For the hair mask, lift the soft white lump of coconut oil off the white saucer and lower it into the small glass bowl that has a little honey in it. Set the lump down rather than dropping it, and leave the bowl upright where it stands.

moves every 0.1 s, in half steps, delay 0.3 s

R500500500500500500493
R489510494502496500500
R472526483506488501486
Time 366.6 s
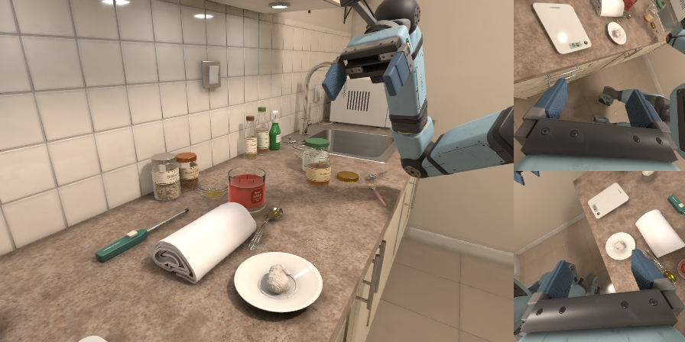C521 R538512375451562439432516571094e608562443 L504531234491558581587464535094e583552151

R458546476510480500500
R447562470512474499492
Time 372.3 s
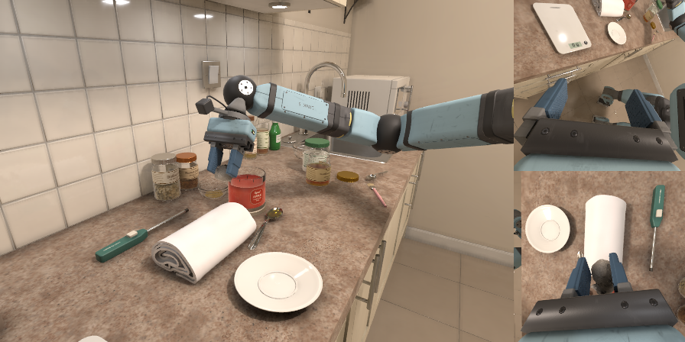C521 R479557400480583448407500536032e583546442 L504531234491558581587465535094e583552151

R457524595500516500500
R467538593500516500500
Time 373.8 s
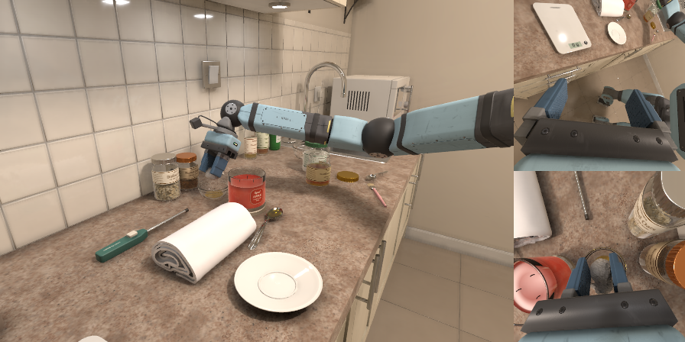C521 R465575446465582455421500562032e577547439 L504531234491558581587464535094e583552151

R501544504
R500542502
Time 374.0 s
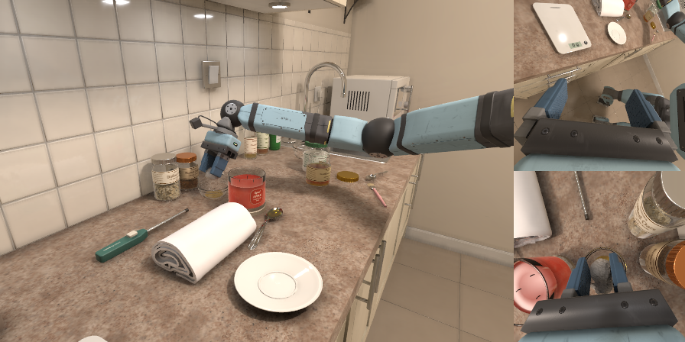C521 R465576446465582455421500561032e577547439 L504531234491558581587464535094e583552151

R500534502
R500526500
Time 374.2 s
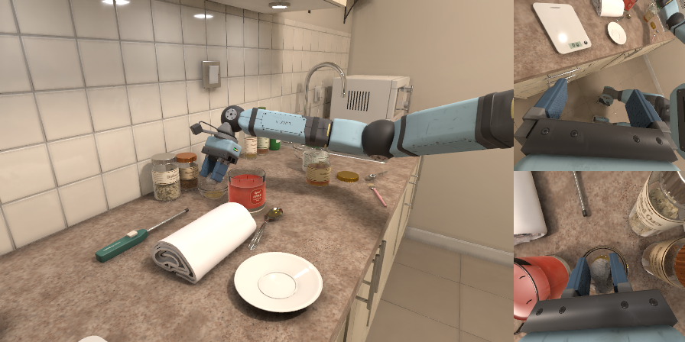C521 R466581446466582455421501561032e577549439 L504531234491558581587464535094e583552151

R500518500
R500512500
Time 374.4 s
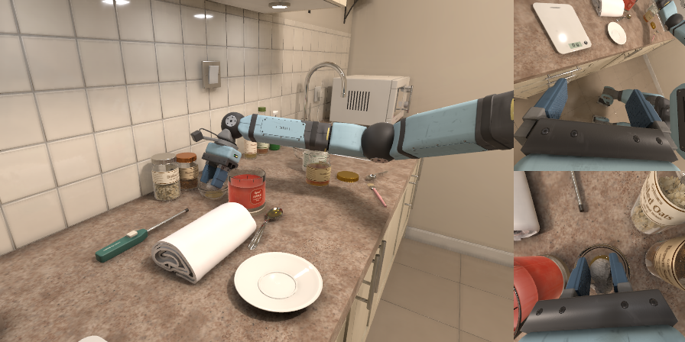C521 R466585446465582455421501561032e577550438 L504531234491558581587464535094e583552151

hold
hold
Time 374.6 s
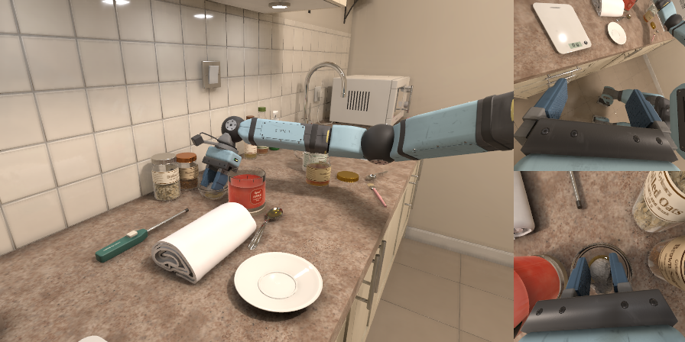C521 R466587446465582455421501561032e577551437 L504531234491558581587464535094e583552151

hold
hold
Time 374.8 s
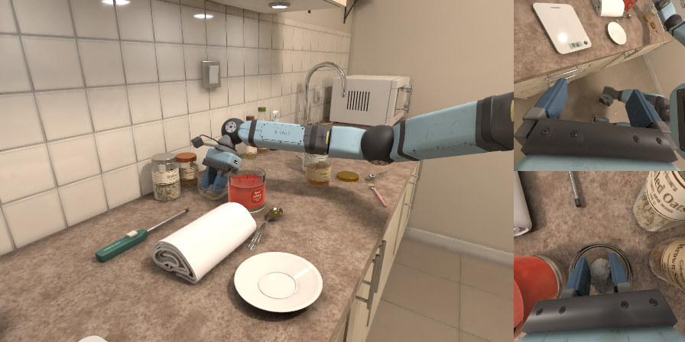C521 R466588446465582455421501561032e577552437 L504531234491558581587464535094e583552151

R500500500500500500506
hold
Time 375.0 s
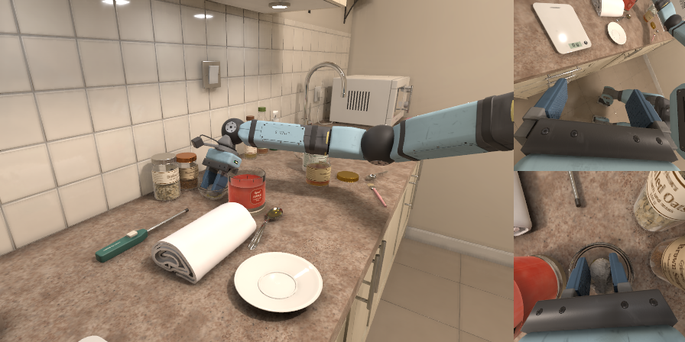C521 R466588446465582455421500561032e577552437 L504531234491558581587464535094e583552151

hold
hold
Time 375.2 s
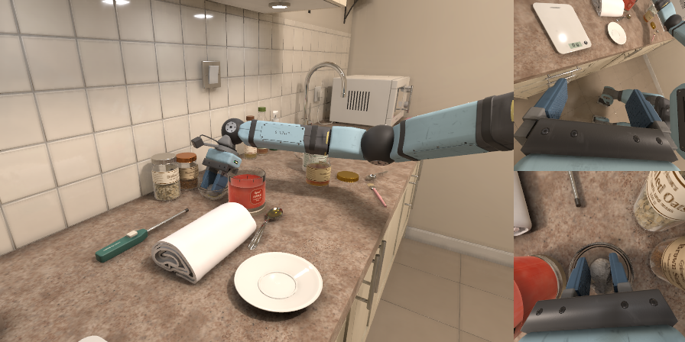C521 R466588446465582455421500561032e577552437 L504531234491558581587464535094e583552151

R500494500
R500480500
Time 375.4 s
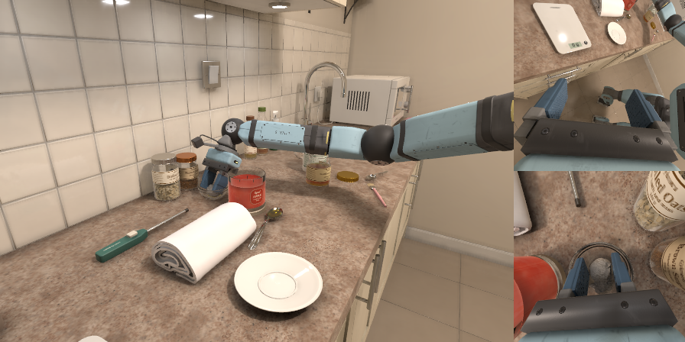C521 R466588446465582455421500561038e577552437 L504531234491558581587464535094e583552151

R502460502
R503440503
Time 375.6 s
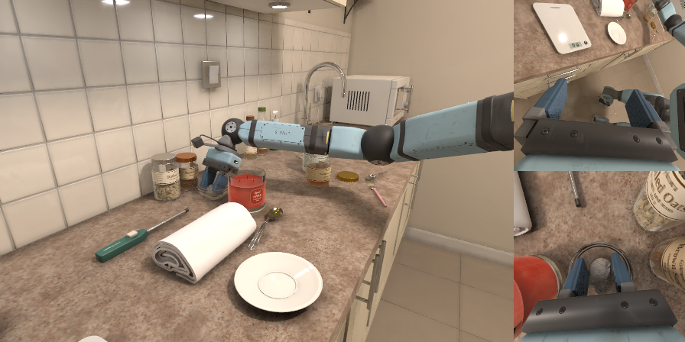C521 R466588446465582455421501561038e577552437 L504531234491558581587464535094e583552151

R505426505
R508418509
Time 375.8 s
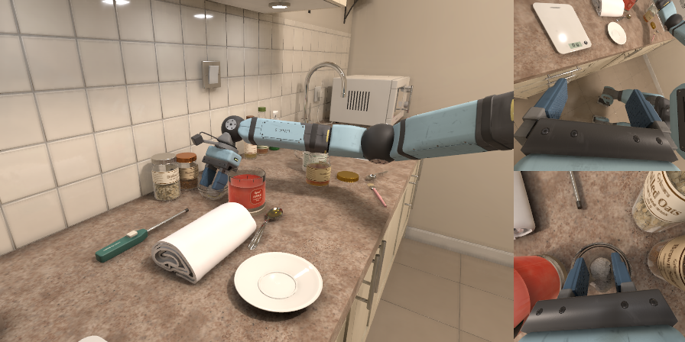C521 R466585447465582455421501562038e577551438 L504531234491558581587464535094e583552151

R512416516500500500540e509468514
R517418523500500500540e507468515
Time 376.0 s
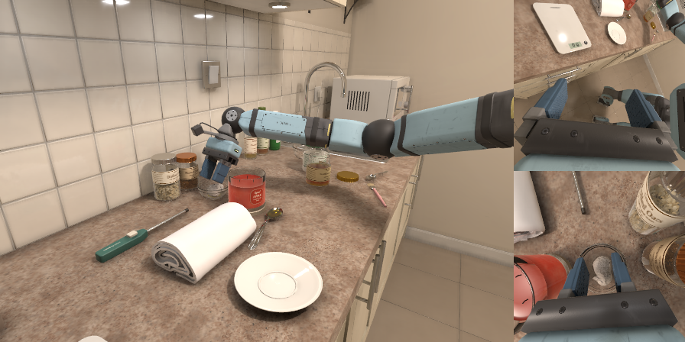C521 R466578447465582455421500562038e578548439 L504531234491558581587464535094e583552151

R520426524500500500540e511470514
R520442526500500500540e511476512
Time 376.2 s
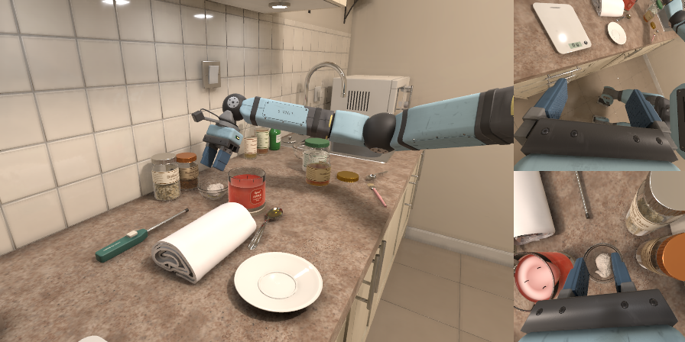C521 R467569448465582455421500562038e578545441 L504531234491558581587464535094e583552151

R517464521500500500540
R508486510500500500540
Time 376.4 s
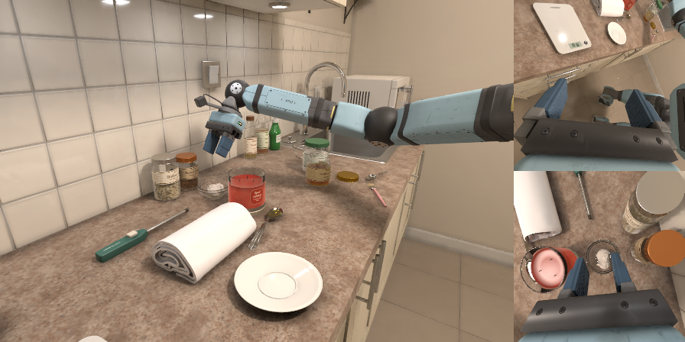C521 R469560451465582455421500562038e579541443 L504531234491558581587464535094e583552151

R501498504500500500540
R500502500500500500522
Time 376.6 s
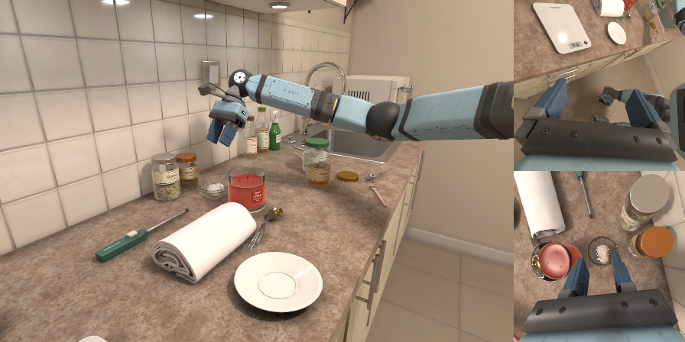C521 R471554454465582456421500562040e580538444 L504531234491558581587464535094e583552151

hold
hold
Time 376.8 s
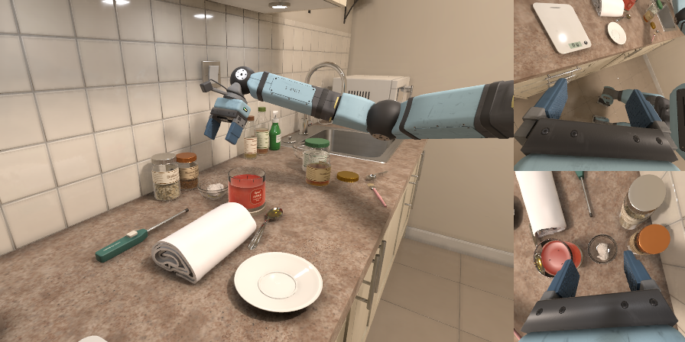C521 R472553454465582456421500562078e581537445 L504531234491558581587464535094e583552151

hold
hold
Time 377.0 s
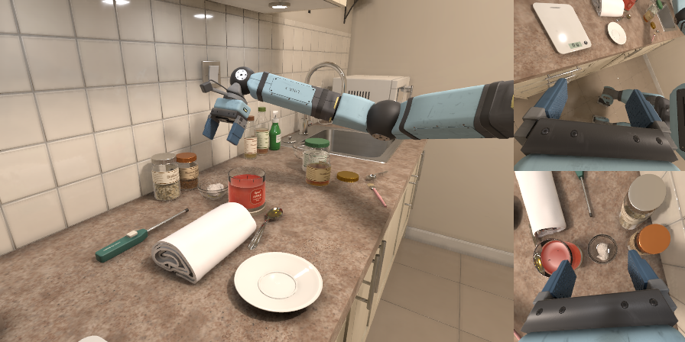C521 R472554454465583456421500562093e581537445 L504531234491558581587464535094e583552151

hold
hold
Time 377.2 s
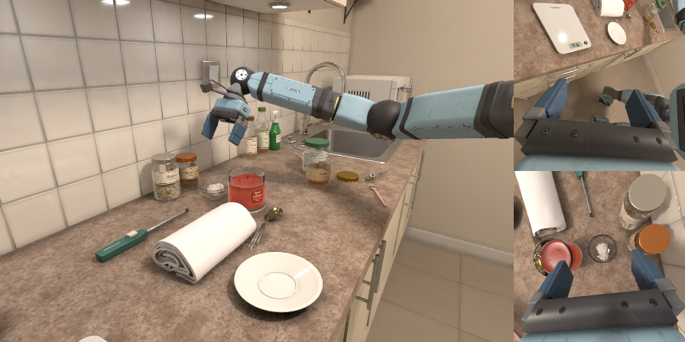C521 R472554454465582456421500562094e581537445 L504531234491558581587464535094e583552151

hold
hold
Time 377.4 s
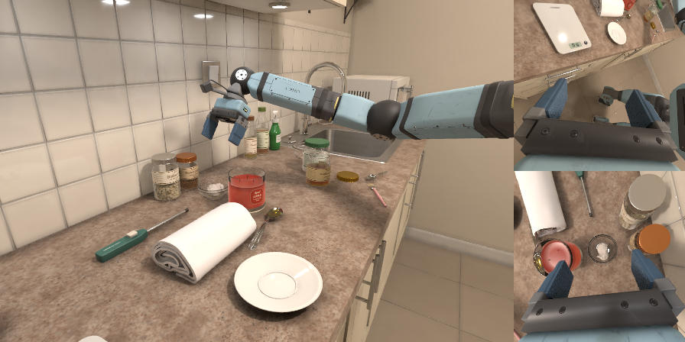C521 R472554454465582456421500562094e581537445 L504531234491558581587464535094e583552151

hold
hold
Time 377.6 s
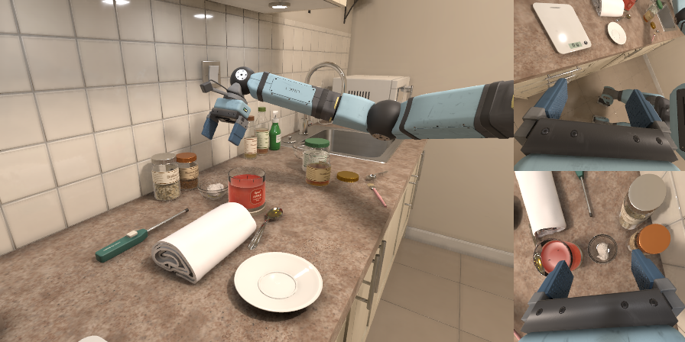C521 R472554454465582456421500562094e581537445 L504531234491558581587464535094e583552151

hold
hold
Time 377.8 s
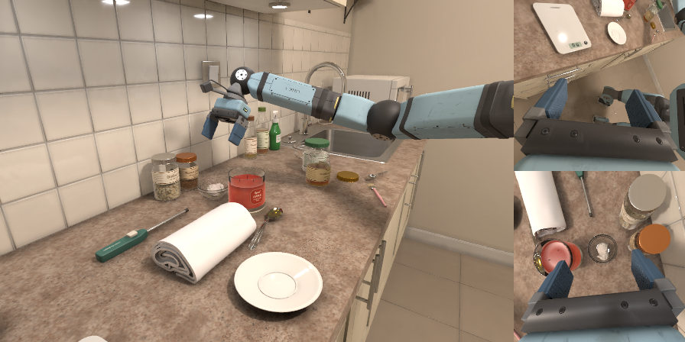C521 R472554454465582456421500562094e581537445 L504531234491558581587464535094e583552151

hold
hold
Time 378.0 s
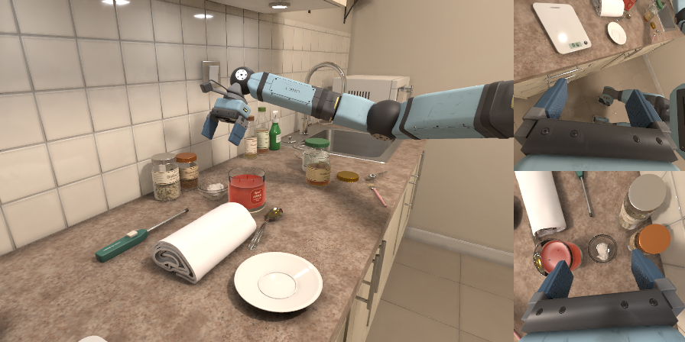C521 R472554454465582456421500562094e581537445 L504531234491558581587464535094e583552151

hold
hold
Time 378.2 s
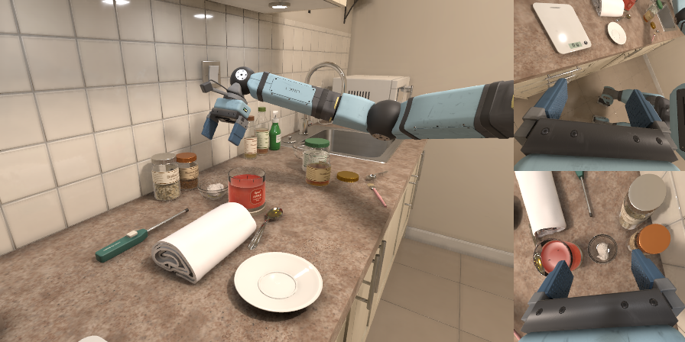C521 R472554454465582456421500562094e581537445 L504531234491558581587464535094e583552151

hold
hold
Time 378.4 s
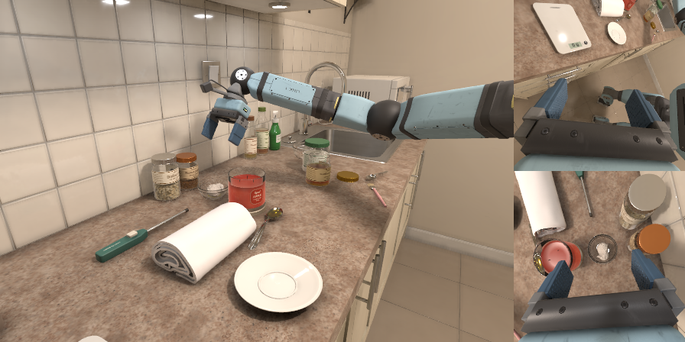C521 R472554454465582456421500562094e581537445 L504531234491558581587464535094e583552151

done
